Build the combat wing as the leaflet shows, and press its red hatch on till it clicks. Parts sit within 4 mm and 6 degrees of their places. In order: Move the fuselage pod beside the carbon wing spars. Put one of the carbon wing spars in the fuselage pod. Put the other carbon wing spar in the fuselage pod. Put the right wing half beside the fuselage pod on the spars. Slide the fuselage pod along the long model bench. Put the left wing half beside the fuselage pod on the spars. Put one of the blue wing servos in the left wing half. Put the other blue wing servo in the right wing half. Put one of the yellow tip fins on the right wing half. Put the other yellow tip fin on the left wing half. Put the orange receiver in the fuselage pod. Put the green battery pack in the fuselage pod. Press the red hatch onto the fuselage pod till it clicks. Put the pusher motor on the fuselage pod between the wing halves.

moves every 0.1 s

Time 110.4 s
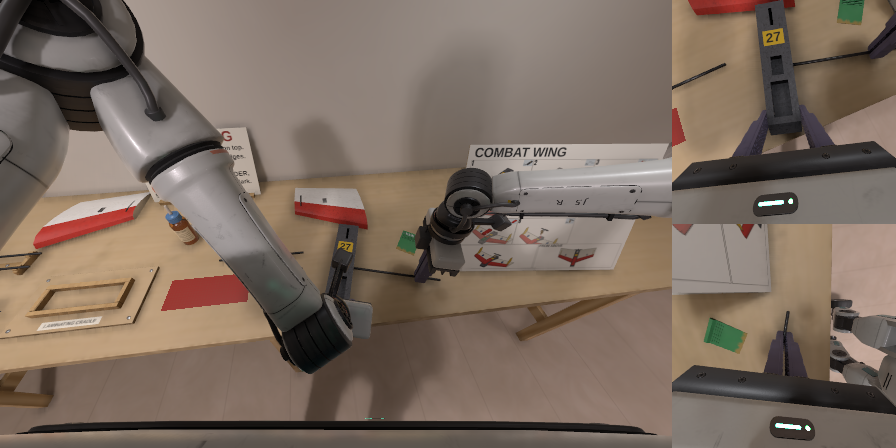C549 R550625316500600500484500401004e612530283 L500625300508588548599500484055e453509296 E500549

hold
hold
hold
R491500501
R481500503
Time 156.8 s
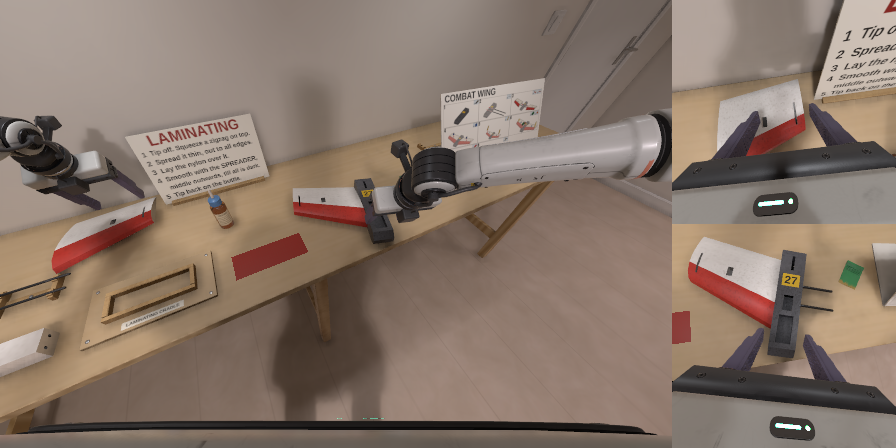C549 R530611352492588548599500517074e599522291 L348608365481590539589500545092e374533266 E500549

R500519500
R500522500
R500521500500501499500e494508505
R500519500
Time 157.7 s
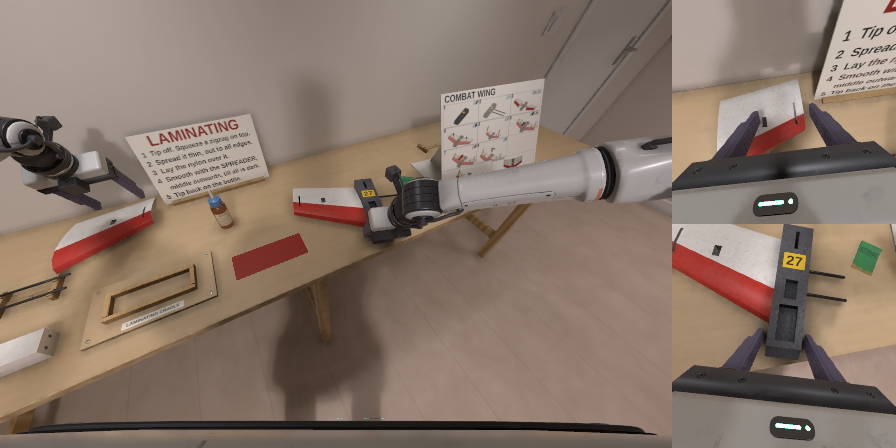C549 R530625352492588547599500516074e596529294 L348608365481590539589500545092e374533266 E500549

hold
hold
hold
R500500500500500500488
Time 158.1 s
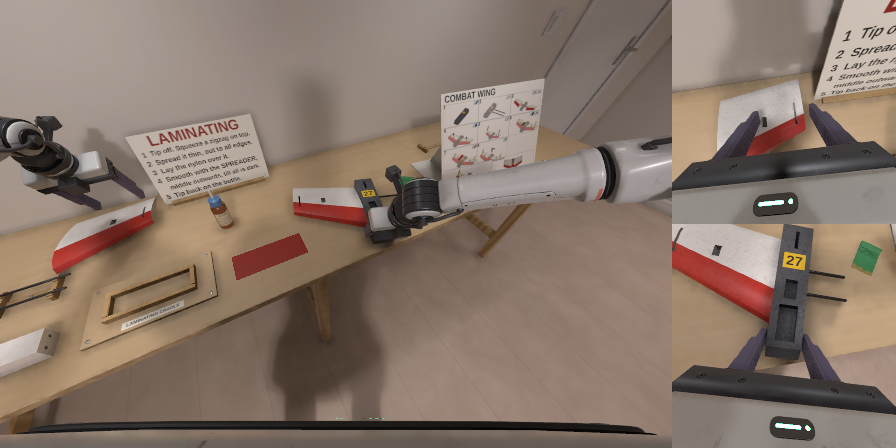C549 R530625352492588547599500516057e596530294 L348608365481590539589500545092e374533266 E500549

hold
hold
R500500500500500500497
hold
hold
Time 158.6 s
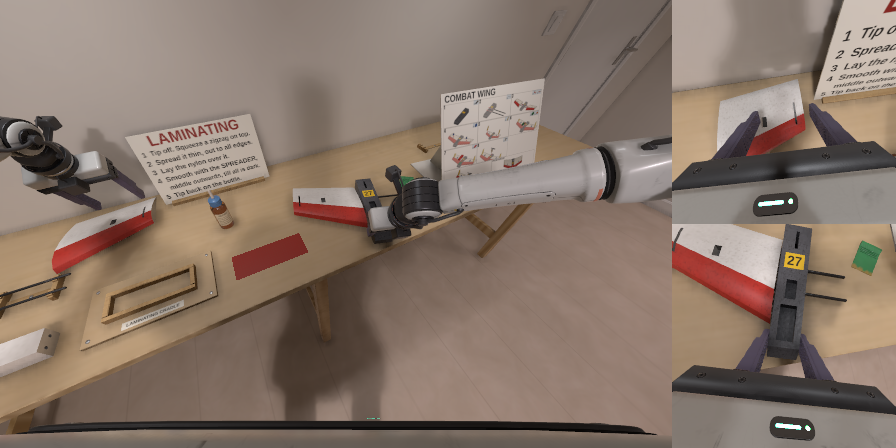C549 R530625352492588547599500516051e596530294 L348608365481590539589500545092e374533266 E500549

hold
hold
R500500500500500500504
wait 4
R498500501500499500500
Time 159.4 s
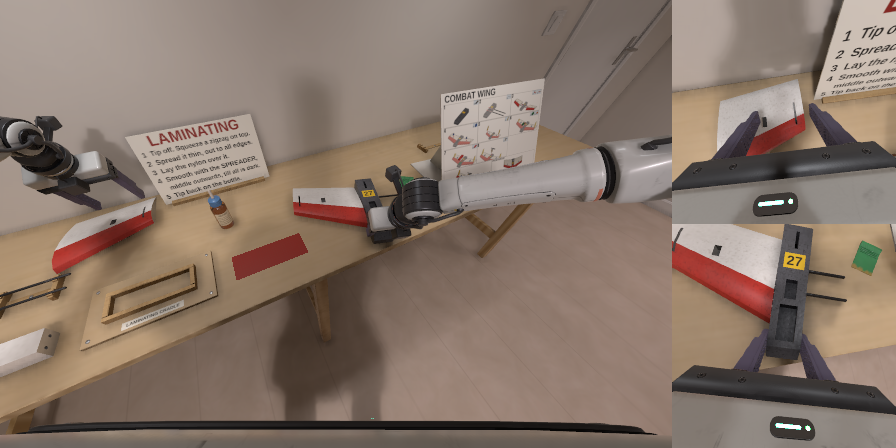C549 R530625352492588547599500516055e596530294 L348608365481590539589500545092e374533266 E500549

R495500503
R490500506500497500500
R485500508500496500500
R481500510500495500500
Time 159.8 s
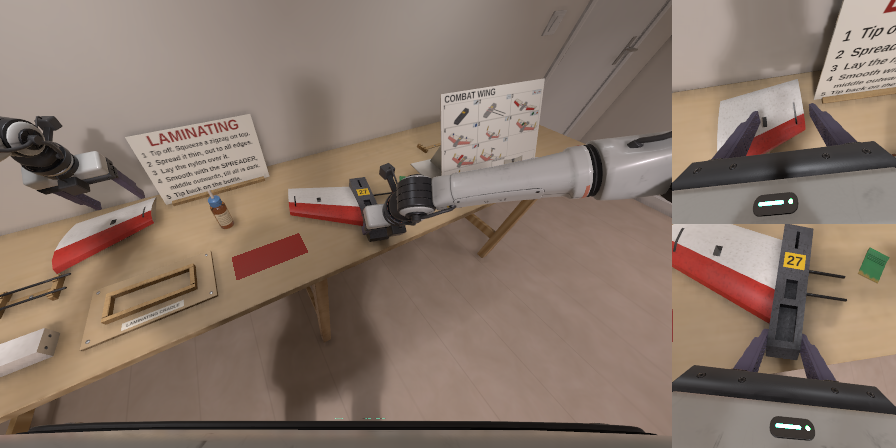C549 R526625355491588547598500520055e593530295 L348608365481590539589500545092e374533266 E500549

R477500511500494500500
R475500513500493500500
R473500514500493500500
R473500515500492500500
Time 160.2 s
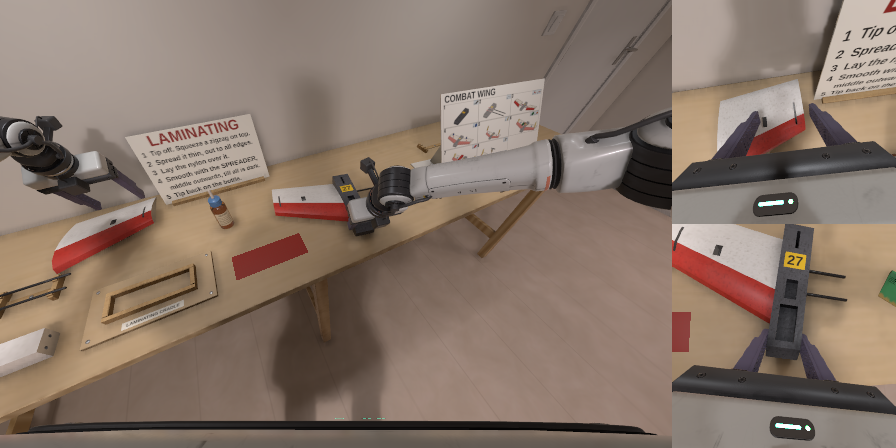C549 R516625360486588545596500530055e584531299 L348608365481590539589500545092e374533266 E500549

R473500515500492500500
R475500514501493500500
R476500512501494501500
R480500511500495501500
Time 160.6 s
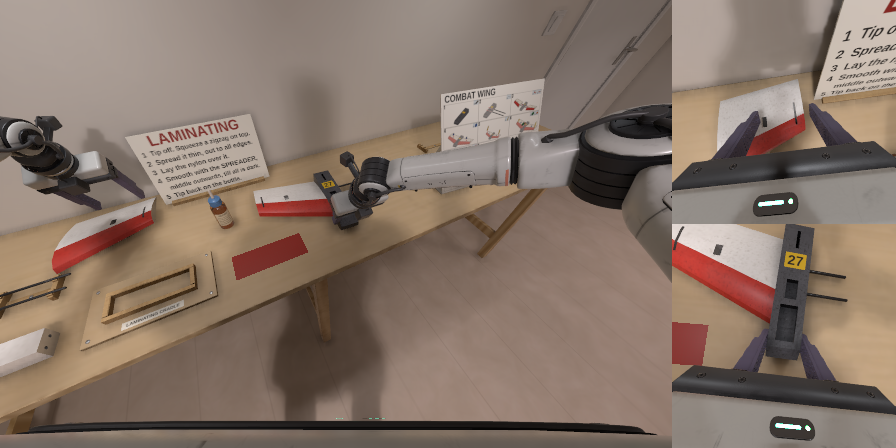C549 R506625365482588544592499539055e575534301 L348608365481590539589500545092e374533266 E500549

R484500509500496500500
R489500506501497500500
R493500504501498500519
hold
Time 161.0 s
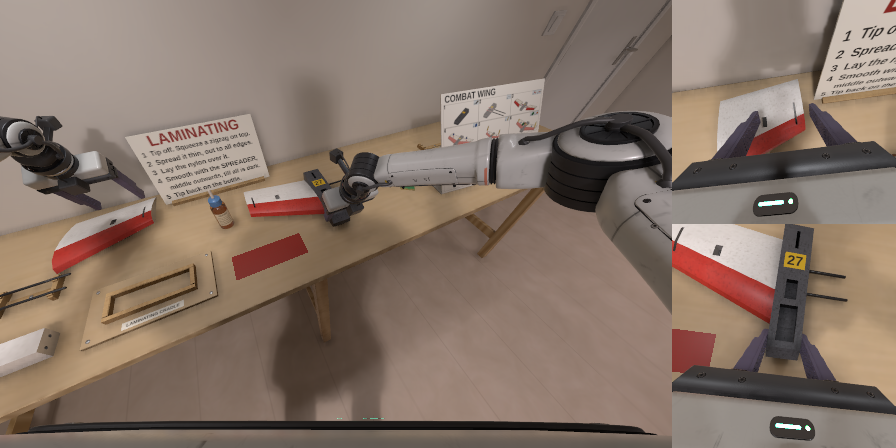C549 R499625369479588543590500544055e571536302 L348608365481590539589500545092e374533266 E500549

hold
hold
hold
hold
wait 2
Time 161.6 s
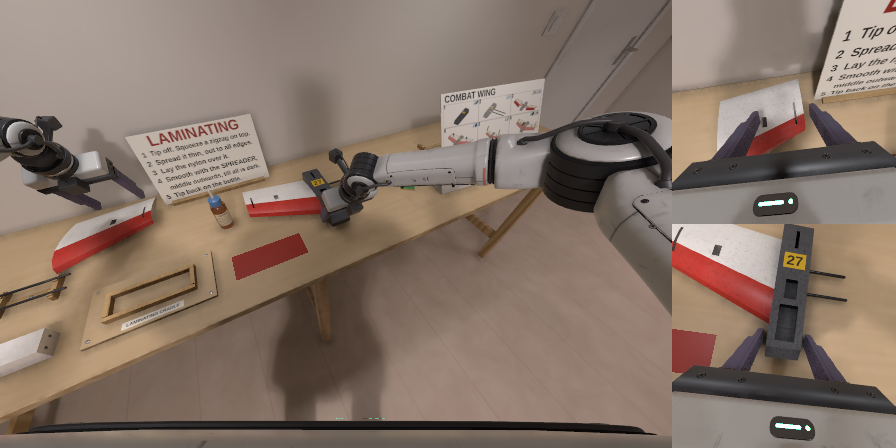C549 R499625369479588543590500544074e571536302 L348608365481590539589500545092e374533266 E500549

L501513499
L502526498
L501529498500501501500e502507503
L500524499e503504505
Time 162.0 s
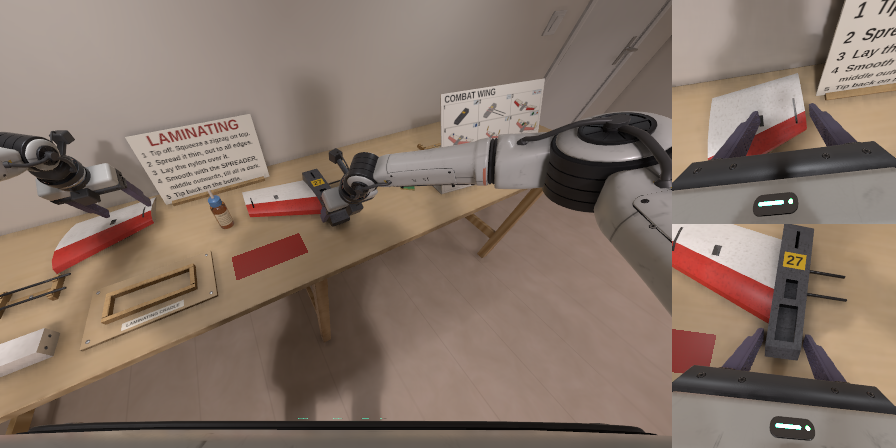C549 R499625369479588543590500544074e571536302 L349617364481590539590500544092e374535267 E500549

L500516500500500500500e502505504
L500511500
L501506500
L501503500
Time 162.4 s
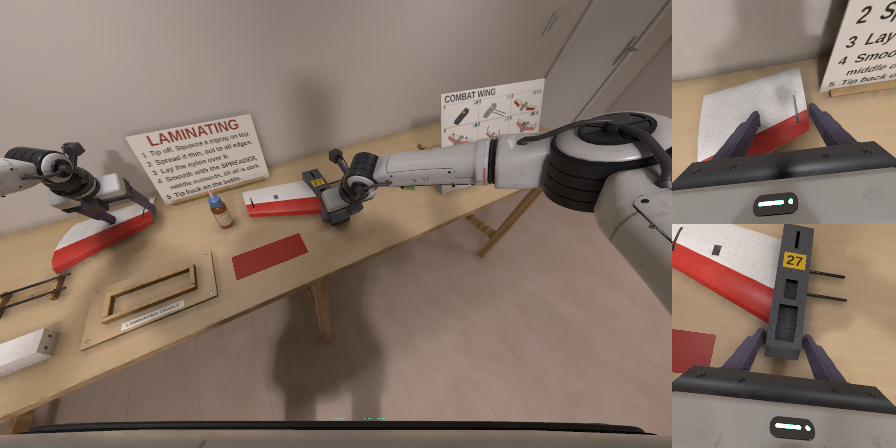C549 R499625369479588543590500544074e571536302 L349622364480590539590500544092e375537268 E500549

hold
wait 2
L500500500500500500487
hold
hold
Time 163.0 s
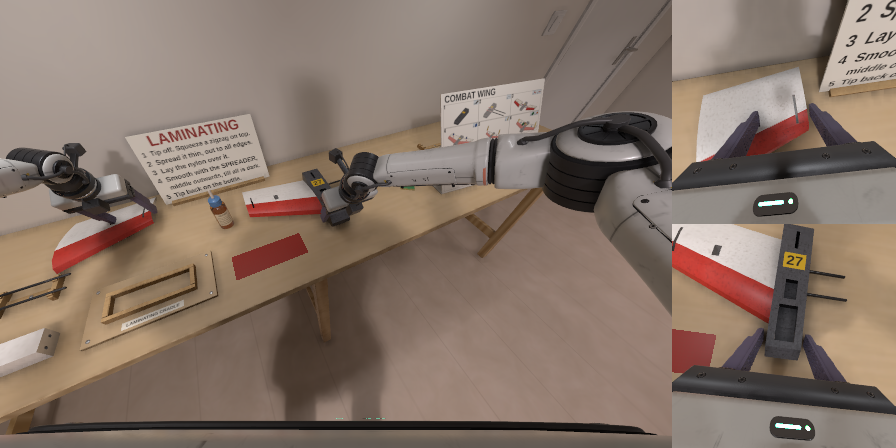C549 R499625369479588543590500544074e571536302 L349622364480590539590500544088e375537268 E500549

hold
hold
hold
hold
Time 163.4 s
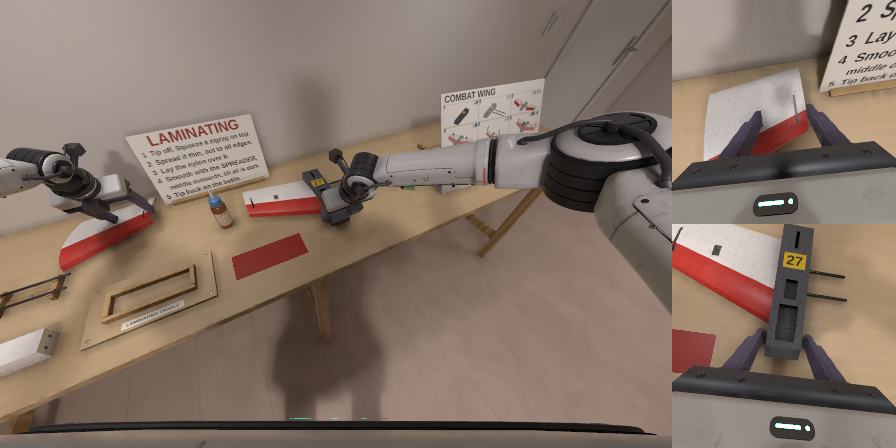C549 R499625369479588543590500544074e571536302 L349622364481590539590500544082e375537268 E500549

hold
hold
hold
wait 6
R500489500 L500486500
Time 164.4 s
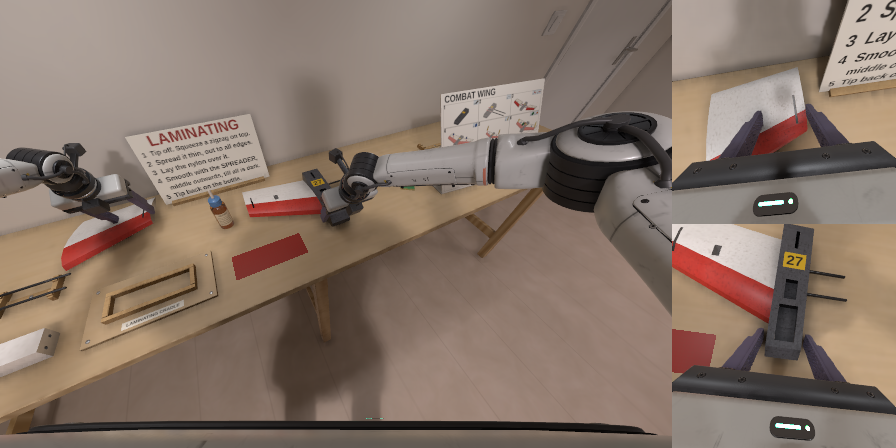C549 R499625369479588543590500544074e571536302 L349622364480590539590500544080e375537268 E500549

R500477500 L500470500
R500466500 L500456500
R499461499 L500450499
R498457501e504475496 L504447497500499500500
